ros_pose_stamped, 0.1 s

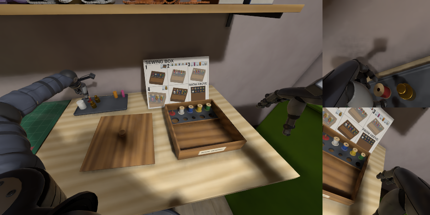R 494 -225 1037, 0 0 -100, 94 34 0, 96, tips 15 -12 123, 21 106 124, 4 106 125, -13 107 122, -28 104 102. L 546 710 847, 0 0 -100, -67 -74 0, 26, tips 15 -19 124, 15 -75 126, 6 -43 74, -10 -40 66, -21 -39 59. Base. Head 20 42. Camera 129 29 1309, 70 25 -67, 34 -94 0
right_pose: {position: {x: 0.4943, y: -0.2250, z: 1.0365}, orientation: {x: 0.573, y: 0.819, z: -0.002, w: 0.000}}
right_gripper: {position: 0.0960}
right_thumb: {thumb_x: 0.0149, thumb_y: -0.0120, thumb_z: 0.1231}
right_index: {index_x: 0.0211, index_y: 0.1056, index_z: 0.1242}
right_middle: {middle_x: 0.0039, middle_y: 0.1063, middle_z: 0.1253}
right_ring: {ring_x: -0.0125, ring_y: 0.1067, ring_z: 0.1216}
right_little: {little_x: -0.0282, little_y: 0.1043, little_z: 0.1022}
left_pose: {position: {x: 0.5458, y: 0.7101, z: 0.8466}, orientation: {x: -0.933, y: 0.359, z: 0.001, w: 0.000}}
left_gripper: {position: 0.0255}
left_thumb: {thumb_x: 0.0149, thumb_y: -0.0188, thumb_z: 0.1244}
left_index: {index_x: 0.0152, index_y: -0.0752, index_z: 0.1257}
left_middle: {middle_x: 0.0063, middle_y: -0.0434, middle_z: 0.0741}
left_ring: {ring_x: -0.0102, ring_y: -0.0404, ring_z: 0.0656}
left_little: {little_x: -0.0212, little_y: -0.0387, little_z: 0.0594}
base: {forward: 0.0000, left: 0.0000, turn_left: 0.000}
head: {pan: 0.348, tilt: 0.731}

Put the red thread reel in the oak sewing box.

right_pose: {position: {x: 0.4944, y: -0.2253, z: 1.0365}, orientation: {x: 0.573, y: 0.819, z: -0.002, w: 0.000}}
left_pose: {position: {x: 0.5459, y: 0.7101, z: 0.8404}, orientation: {x: -0.933, y: 0.359, z: 0.001, w: 0.001}}
left_thumb: {thumb_x: 0.0151, thumb_y: -0.0188, thumb_z: 0.1244}
left_index: {index_x: 0.0152, index_y: -0.0749, index_z: 0.1249}
left_middle: {middle_x: 0.0063, middle_y: -0.0435, middle_z: 0.0744}
left_ring: {ring_x: -0.0103, ring_y: -0.0405, ring_z: 0.0648}
left_little: {little_x: -0.0209, little_y: -0.0387, little_z: 0.0595}
head: {pan: 0.347, tilt: 0.733}
